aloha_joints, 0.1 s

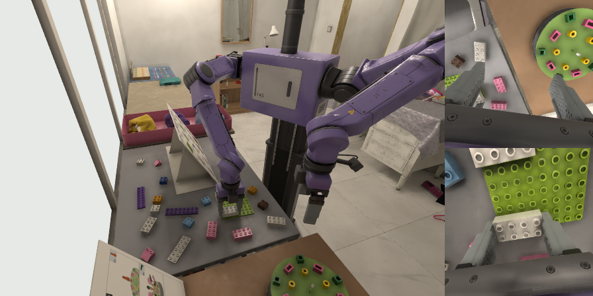R joints 96 -8 42 78 -55 -53 34, 447 42 33, 0 0 -100, -81 58 0, 62. L joints 149 46 15 118 -46 -64 -5, 440 300 233, 0 0 -100, 87 50 0, 94. Torso joints 826. Base. Camera 904 400 667, -64 -56 -53, -65 76 0
[2.601, 0.803, 0.264, 2.059, -0.803, -1.121, -0.085, 1.00, 1.677, -0.141, 0.740, 1.360, -0.959, -0.920, 0.593, 0.66, 0.826, 0.000, 0.000, 0.000]

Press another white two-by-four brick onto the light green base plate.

[2.602, 0.802, 0.265, 2.059, -0.802, -1.123, -0.085, 1.00, 1.650, -0.133, 0.752, 1.345, -0.986, -0.930, 0.600, 0.56, 0.825, 0.000, 0.000, 0.000]
